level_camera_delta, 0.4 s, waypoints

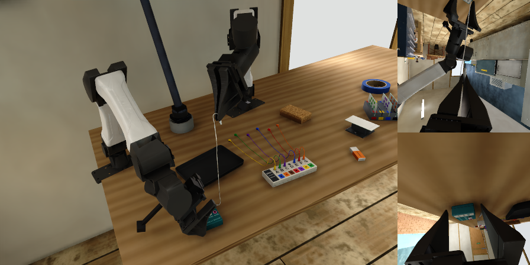R -65 588 480, 57 80 20, -35 2 94, 70. L 16 326 573, -54 38 -75, 77 -12 -62, 5. Camera 603, -5 54 84, 99 10 0

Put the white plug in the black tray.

R484467495502501502500 L507497515506491499495
